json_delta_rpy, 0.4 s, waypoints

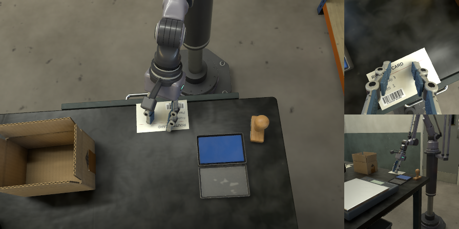R 412 247 22, 41 15 -90, 34 -94 -1, 40. Camera 547 470 751, -21 -27 -94, -67 74 -6

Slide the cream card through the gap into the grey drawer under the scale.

{"arm": {"position": {"x": -8.3, "y": -6.9, "z": -4.0}, "rotation": {"roll": -0.3, "pitch": 0.4, "yaw": -0.8}, "grip": 0.37}}
